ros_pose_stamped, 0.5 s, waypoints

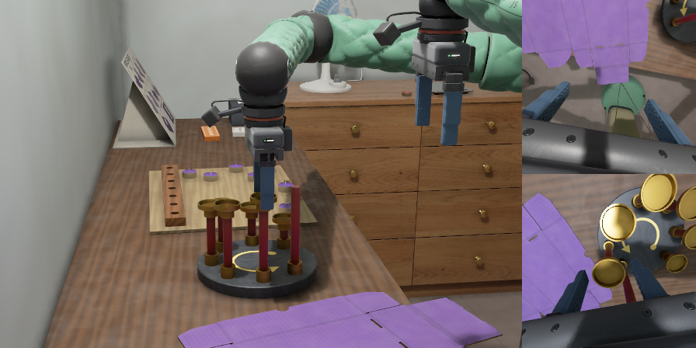R 749 137 177, 0 0 -100, 7 -100 0, 64. L 518 293 324, 0 0 -100, 0 -100 0, 110. Base. Camera 843 1270 548, -8 -96 -28, -100 8 0
right_pose: {position: {x: 0.7486, y: 0.1371, z: 0.1771}, orientation: {x: 0.999, y: 0.037, z: -0.001, w: 0.000}}
right_gripper: {position: 0.0636}
left_pose: {position: {x: 0.5176, y: 0.2934, z: 0.3240}, orientation: {x: -1.000, y: -0.001, z: 0.001, w: 0.000}}
left_gripper: {position: 0.1100}
base: {forward: 0.0000, left: 0.0000, turn_left: 0.000}

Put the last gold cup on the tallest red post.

right_pose: {position: {x: 0.7444, y: 0.0939, z: 0.2058}, orientation: {x: 0.999, y: 0.039, z: 0.000, w: 0.001}}
left_pose: {position: {x: 0.5174, y: 0.2937, z: 0.3241}, orientation: {x: -1.000, y: -0.001, z: 0.001, w: 0.001}}
base: {forward: 0.0002, left: 0.0004, turn_left: 0.000}
